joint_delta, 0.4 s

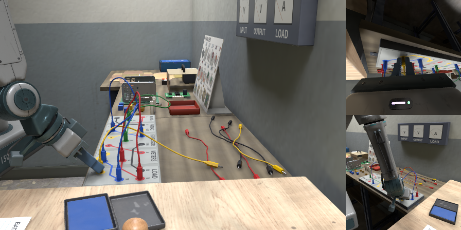R joints 51 31 12 138 80 35 -159, 424 -115 44, 48 45 -75, -67 74 1, 11. Torso joints 535. Base. Camera 695 -800 354, -13 96 -26, 99 14 -1

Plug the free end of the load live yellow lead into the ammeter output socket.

R490497497499490490520512 B500500500
